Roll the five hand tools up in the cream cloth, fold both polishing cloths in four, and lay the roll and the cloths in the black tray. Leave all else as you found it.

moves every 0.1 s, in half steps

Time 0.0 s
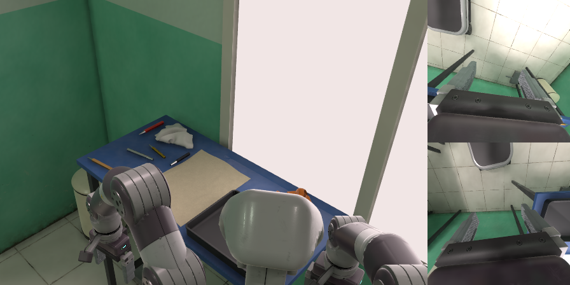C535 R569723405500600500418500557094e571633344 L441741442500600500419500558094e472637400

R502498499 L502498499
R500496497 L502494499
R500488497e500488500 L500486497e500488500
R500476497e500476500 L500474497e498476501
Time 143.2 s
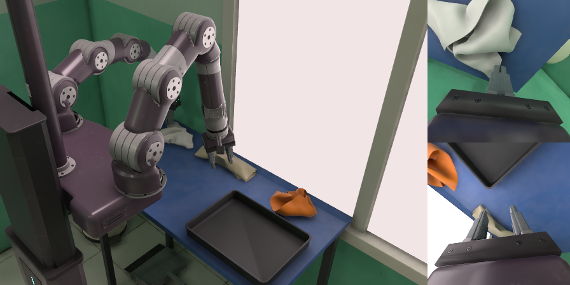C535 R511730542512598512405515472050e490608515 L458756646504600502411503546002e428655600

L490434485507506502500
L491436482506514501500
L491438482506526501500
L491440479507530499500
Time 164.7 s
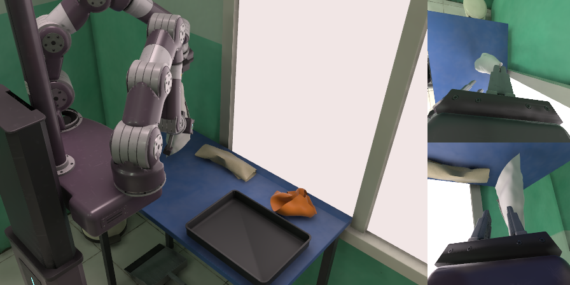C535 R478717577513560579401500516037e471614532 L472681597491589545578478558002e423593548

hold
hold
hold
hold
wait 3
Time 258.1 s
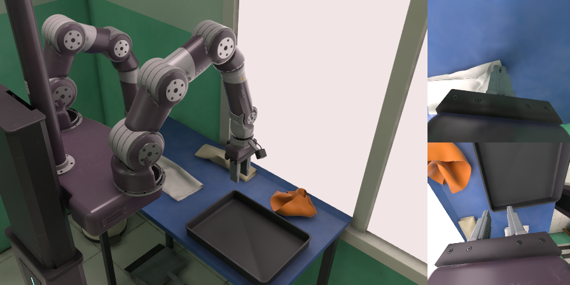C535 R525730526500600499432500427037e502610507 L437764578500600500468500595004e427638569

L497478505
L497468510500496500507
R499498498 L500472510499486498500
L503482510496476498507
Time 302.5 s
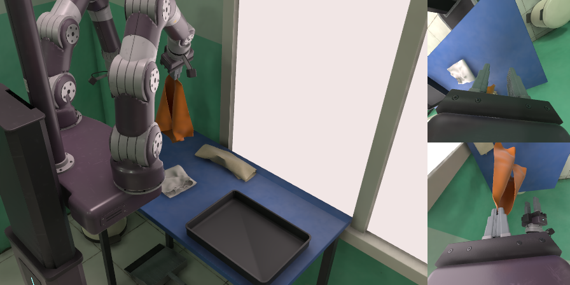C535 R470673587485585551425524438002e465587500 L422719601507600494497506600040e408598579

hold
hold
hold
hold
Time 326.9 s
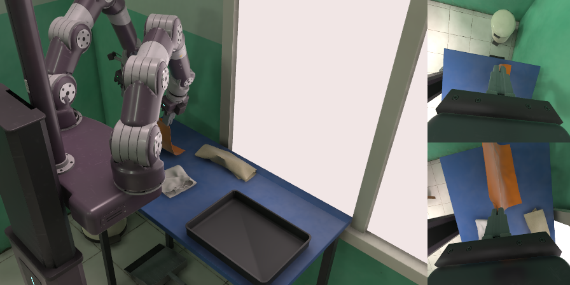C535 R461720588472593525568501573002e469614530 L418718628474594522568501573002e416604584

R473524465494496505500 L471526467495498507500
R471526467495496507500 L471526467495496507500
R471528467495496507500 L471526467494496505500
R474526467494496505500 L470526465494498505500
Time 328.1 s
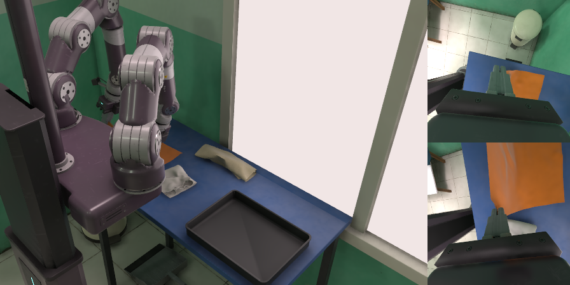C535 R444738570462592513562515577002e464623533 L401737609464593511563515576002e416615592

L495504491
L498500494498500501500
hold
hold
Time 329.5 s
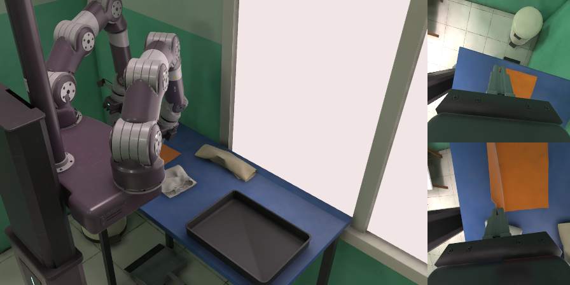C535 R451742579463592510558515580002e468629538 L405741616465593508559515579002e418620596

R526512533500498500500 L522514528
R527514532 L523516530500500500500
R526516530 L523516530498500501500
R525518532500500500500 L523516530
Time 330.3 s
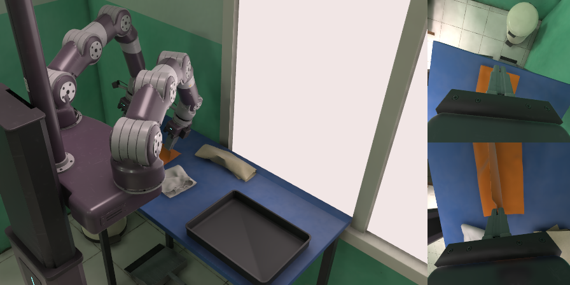C535 R462751594461592508556517581002e474647544 L416750630464593506558517580002e423633601

R521528524 L521530524
R518528524 L520530522
R516528520 L516530520500498500500
R515528516 L515530519
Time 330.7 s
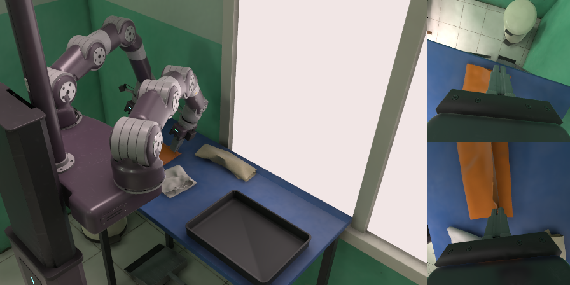C535 R466757599461592507556517581002e477658545 L420757636464593505557518580002e425643603

R511522511 L510524513
R508514507 L507514505
L503504500
R500498497500500500500
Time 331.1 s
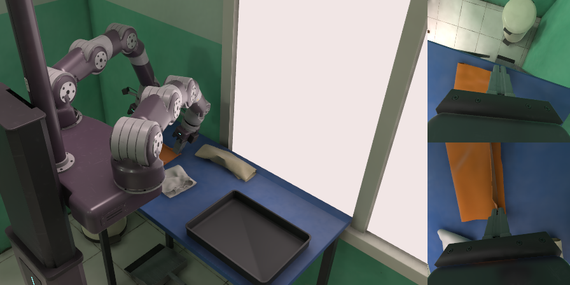C535 R468761602461592508556517581002e477665544 L422761638464593505557518580002e426648603

hold
L499498498
hold
hold
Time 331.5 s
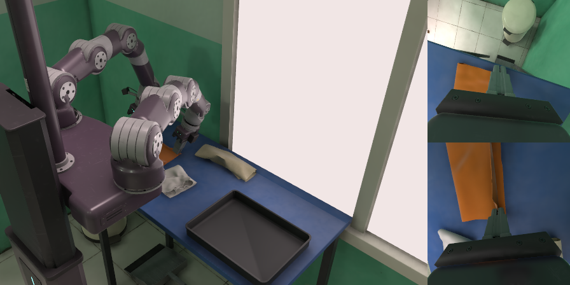C535 R468761602461592508556517581002e477665544 L422761638464593505557518580002e426648603

R502498499 L502498499501500502500
R504500502 L504498502500500503500
R505500503 L505498503
R504498502 L504498502
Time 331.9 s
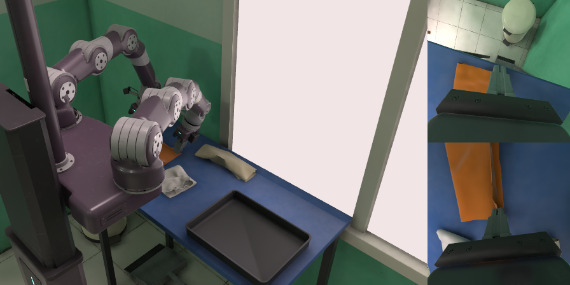C535 R469761603461592508556517581002e478667544 L422761639463593505557519580002e426649603

R502498499 L503498500
hold
R500498497
hold
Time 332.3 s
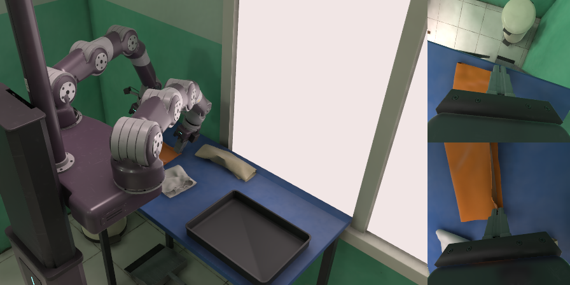C535 R469761603461592507556517581002e478667544 L423762639463593505557518580002e426649603

R500498497502500499514 L500498497498500501514
hold
R498498497500500500500
R499498496
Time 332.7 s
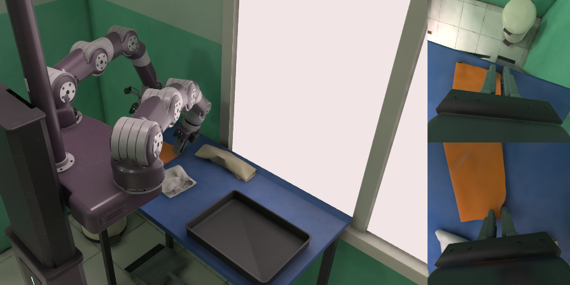C535 R469761603461592508557517581016e477667544 L423762639463593504557519580016e426650603

hold
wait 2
R503496500502502499500 L503496500502500499500
R507492502502502496500 L505494506502500496500
R513488507504502492500 L510490513504502492500
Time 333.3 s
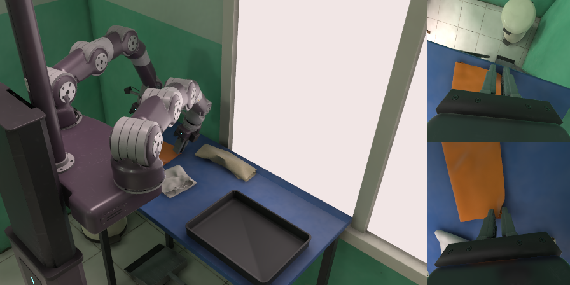C535 R470761604463592509557516580016e478666544 L423761640464593505557518580016e426649603

R517486509506504488503 L514486517507502489503
R519480508507504487500 L515482516506502488500
R517476505506500488503 L513480513504500489504
R513472500504498489500 L508476507504496489500
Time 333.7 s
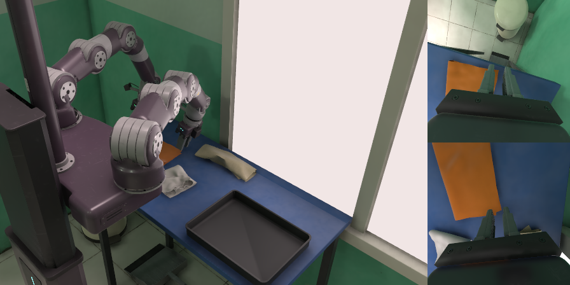C535 R473758606470595513560508580022e477660545 L426759643471595508559511580021e425646603

R511470494504496489500 L506474501501494489500
R509468493504494489500 L504472499500494490500
R508468494503494490504 L504474499501494492504
R508470494503496490500 L503474500503496490500
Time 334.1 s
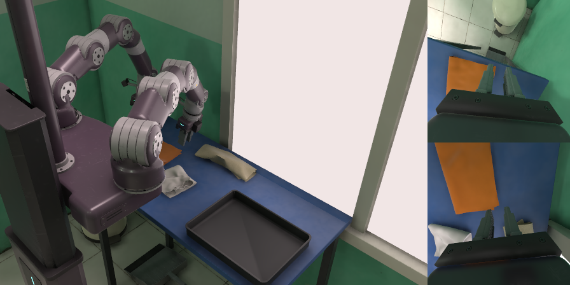C535 R476751605478596515557500582026e476651544 L427753644478597509556505583025e422640603

R508472494504496492500 L502476499500496490500
R505478493502496493500 L502480499499496493500
R503486495 L503488498
L502494499502498499500
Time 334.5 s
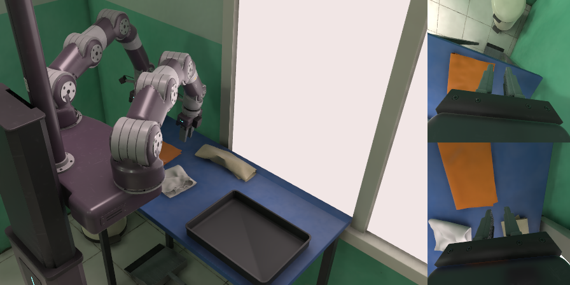C535 R477747605482597517555496583026e475645544 L428749645483598508554502584025e421636603

L502496499
hold
hold
R505494496500500500503 L498498494499496498500
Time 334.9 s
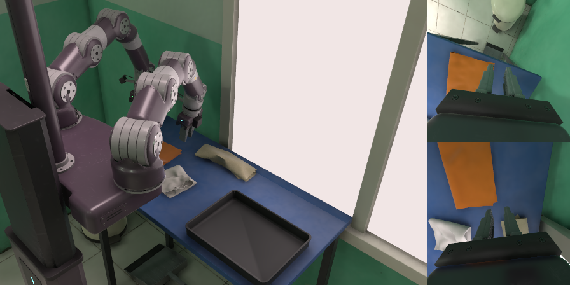C535 R477746605482597516555496583026e475645544 L428749645483598509553502585025e421636603

R512492493499502498506 L495498491500490497500
R521488488498504497500 L495498487501482494500
R529486485496506495504 L493500485501474494500
R533484484495506494500 L492500483501468494500
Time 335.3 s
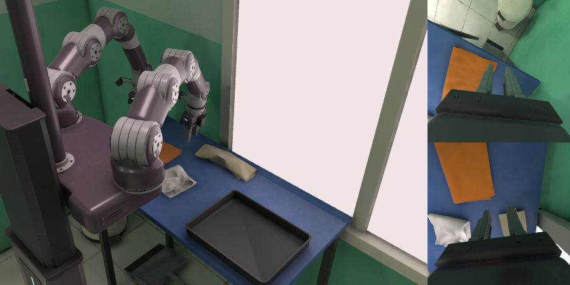C535 R481745603485598515557496582036e477643543 L427749643486599507542500591025e419635603

R536482484495506494505 L491500482499468493500
R536482484495506494500 L490500480501468492500
R535484483495506494504 L492500481501466492503
R535484483497508492500 L491500482499466493500
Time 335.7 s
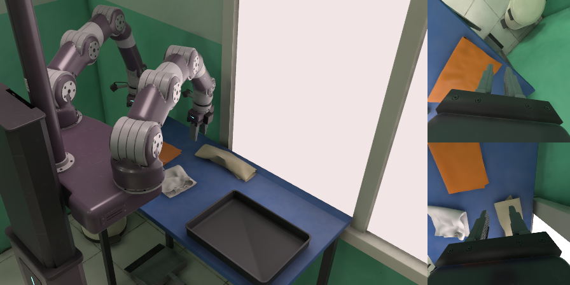C535 R489741600490599512561497579045e480640542 L425750639490599504518498598027e417633603

R538482483497508492504 L491502482499468493500
R538484483495506494500 L492502483501468492500
R536486482495506494505 L492500483501468492500
R535488480496504495500 L492502483499468493500
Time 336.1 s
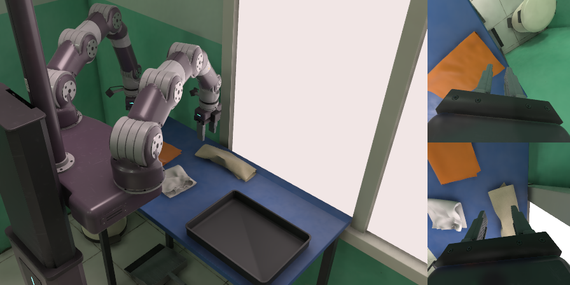C535 R497738597495599510565496576054e483637540 L423751636495600503493497600028e414632604

R535492480498504497504 L492504483499468493500
R537496479498502497500 L492504486499468496500
R536498477499502496504 L493504488498468497500
R534500476499502496500 L493506488498466497500
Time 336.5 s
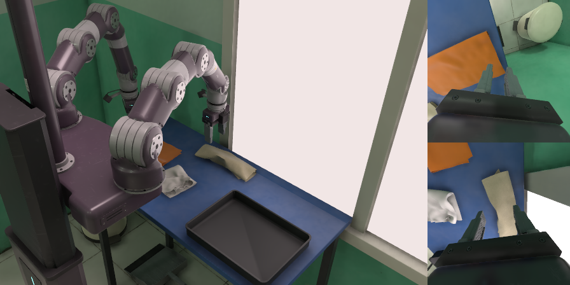C535 R506737592498600508567495574062e486636538 L421753633499600501466499594028e412632604

R534500476499502496505 L493506488498466497500
R534498476 L491506489498468497500
R534498476498500497504 L493508491498468497500
R534500476498500497500 L494508489498466497500
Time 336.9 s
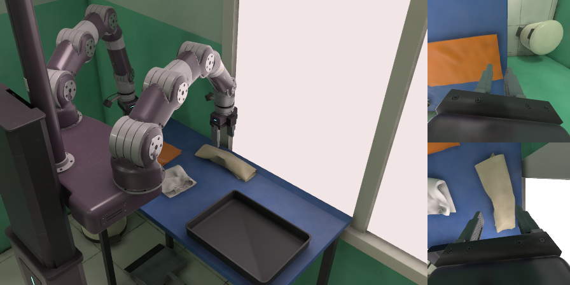C535 R513738588500600507567494574071e490635536 L420754632501600499446501584028e411633605

R536500477499502496504 L494508492498466497500
R536500477499502496500 L494508492498468497500
R534500476498502497504 L495510491498470497500
R532500475498502497500 L495520491498476497500
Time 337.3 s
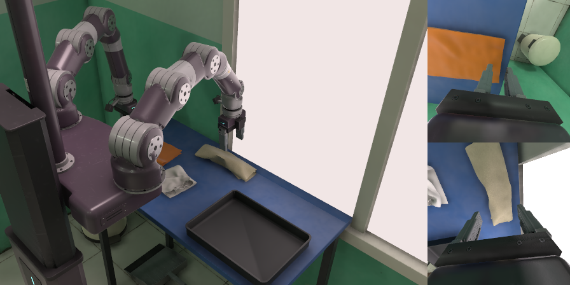C535 R521738583503600506568494573079e494635534 L419757630504600497425505566028e409635606

R530500477 L494530492499484498500
R522500483500500497500 L496528495
R514498489 L500520497
R508498494 L500510497500500500500
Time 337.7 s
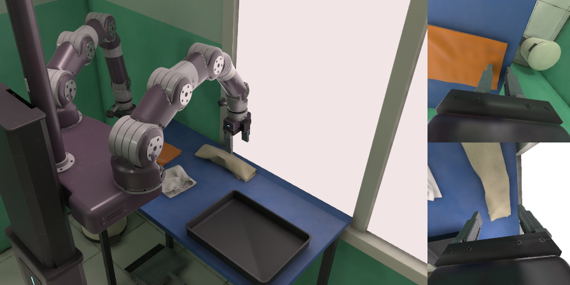C535 R526738580505600506568493573079e496635533 L418763630504600496422506562028e409640608

hold
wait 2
L500498497
L500500497
L500502497
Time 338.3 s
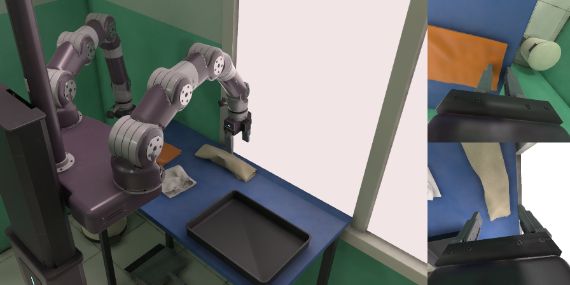C535 R526738580505600506568493573079e497635532 L418764630504600496422506562028e409641608

L500504497
L500504497
L500502497
L500504497
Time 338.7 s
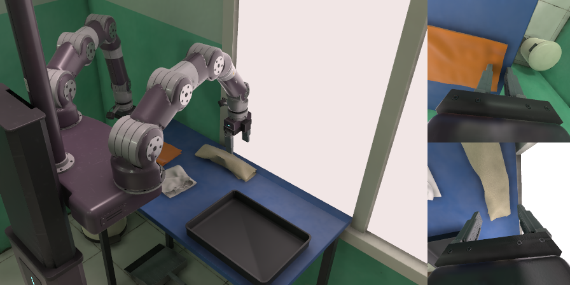C535 R526738580505600506568493573079e497635533 L418764630504600497422506562028e409642608

hold
L500502497500500500496
L502502496
L503504495500500500495
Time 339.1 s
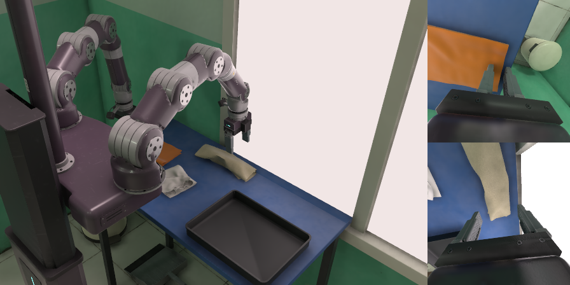C535 R526738580505600506568493573079e497635533 L419764630505600496422506562020e409642608

L502502493
L502502493500500500495
L502502493
L502504493501500502495
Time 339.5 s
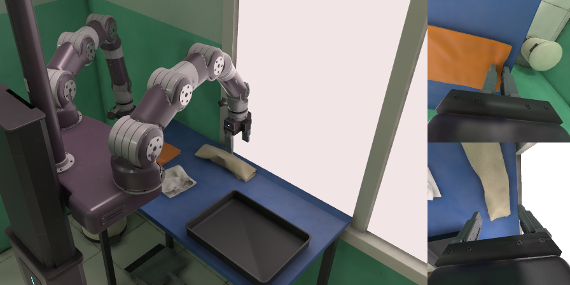C535 R526738580505600506568493573079e497635533 L419764629505600497422506562012e409641608

L504502492
L505502491500500500496
hold
L504504492500502500497
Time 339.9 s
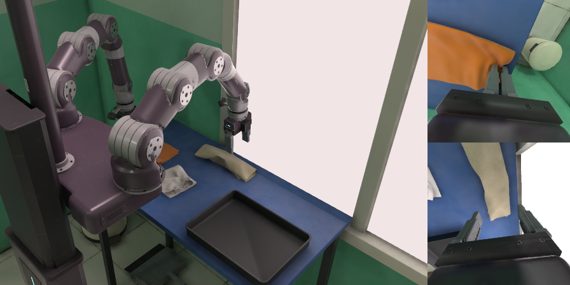C535 R526738580505600506568493573079e497635533 L420764629504600497422505562006e410641607

L504504492
L503506490
L502502493
L502502493
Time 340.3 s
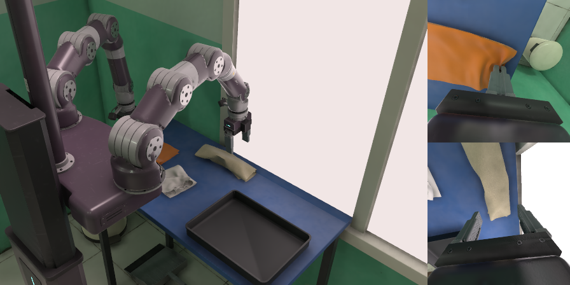C535 R526738580505600506568493573079e497635533 L421764628504600497422505563002e411641607

hold
hold
hold
L503496495499500498500
L505488493498500497500
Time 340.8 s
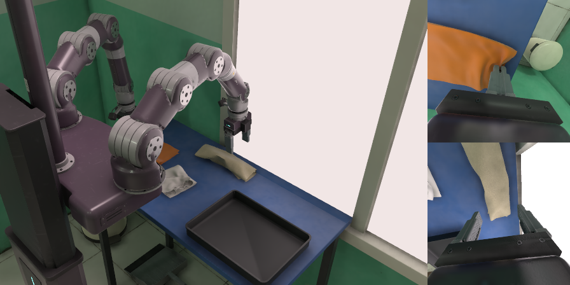C535 R526738580505600506568493573079e497635533 L421764627505600497422506563002e411640607

L508476491495500494500
L512466486493500495500
L513462485495500497500
L518462484
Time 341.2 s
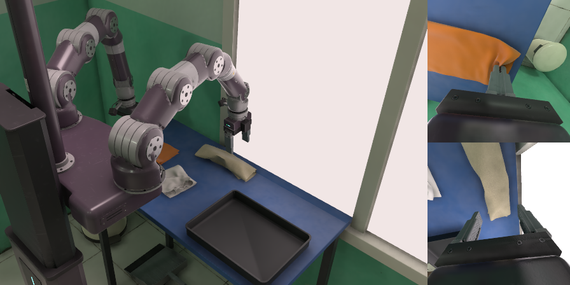C535 R526738580505600506568493573079e496635532 L423758625508599493423510562002e411635605

L519462482
L519464482
L521466481501500502500
L523470477504500505500
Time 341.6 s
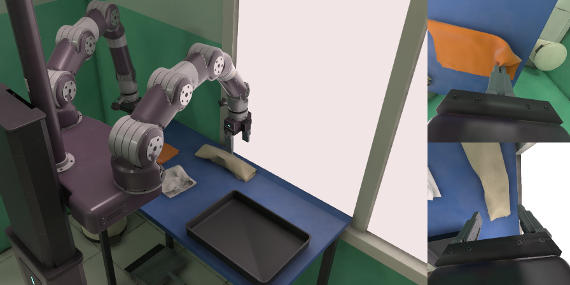C535 R526738580505600506568493573079e497635533 L428750622507599493422510562002e414628602

L526472477505500506500
L527474476506500508500
L527478476506500508500
L529482475506500508500
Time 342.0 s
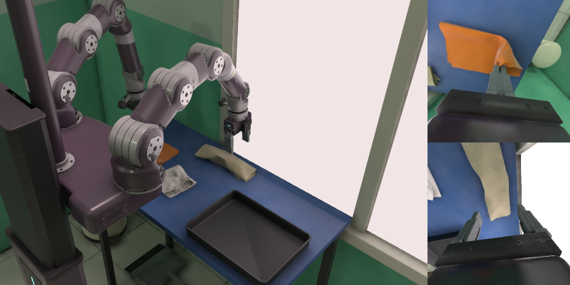C535 R526738580505600506568493573079e496635533 L433745617502600498422503563002e421622596

L530486474507500509500
L530490474507500509500
L530494474507500509500
L529498472509500511500
